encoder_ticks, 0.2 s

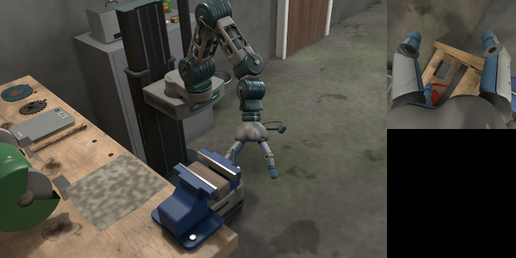R joints 10 -7 20 122 25 10 82, 644 -195 843, 38 -44 -82, -18 -90 40, 160, tips 0 -93 158, 93 0 158, 0 126 136, -93 0 158. Torso joints 511. Camera 1194 -833 1600, -65 50 -57, 66 74 -10
2166,1969,2280,3436,2330,2163,2976,160,0,-93,158,93,0,158,0,126,136,-93,0,158,511

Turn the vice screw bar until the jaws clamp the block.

2168,1974,2365,3388,2323,2123,2985,160,0,-93,158,93,0,158,0,125,137,-93,0,158,511
